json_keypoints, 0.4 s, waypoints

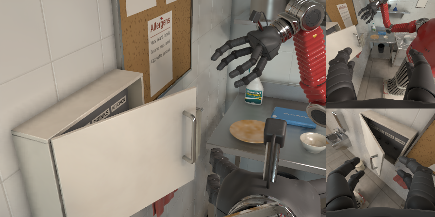R 554 -204 1543, 66 52 -54, 66 -74 9, 89, tips 18 -55 147, 18 50 147, -18 50 147, -18 -50 147. L 370 254 1578, 6 -93 -35, -100 -6 1, 126, tips 18 74 147, 18 -74 147, -18 -74 147, -18 74 147. Camera 342 622 1853, 39 -81 -45, -91 -42 -2
{"right": {"points": [475.3, -266.6, 1607.7, 518.1, -163.2, 1538.0, 590.6, -244.5, 1547.8], "thumb": [18.4, -54.9, 147.0], "index": [18.4, 50.4, 147.0], "middle": [-18.4, 50.4, 147.0], "ring": [-18.4, -50.4, 147.0]}, "left": {"points": [363.5, 365.9, 1620.0, 297.5, 249.1, 1578.2, 443.3, 258.4, 1577.2], "thumb": [18.4, 74.0, 146.6], "index": [18.4, -74.1, 146.5], "middle": [-18.4, -74.1, 146.5], "ring": [-18.4, 74.1, 146.5]}}

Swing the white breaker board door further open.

{"right": {"points": [550.5, -233.9, 1600.3, 582.0, -145.0, 1515.5, 641.1, -201.8, 1517.6], "thumb": [18.4, -42.7, 147.0], "index": [18.4, 33.0, 147.0], "middle": [-18.4, 33.0, 147.0], "ring": [-18.4, -33.0, 147.0]}, "left": {"points": [363.4, 365.7, 1620.1, 297.3, 249.0, 1578.2, 443.1, 258.2, 1577.3]}}
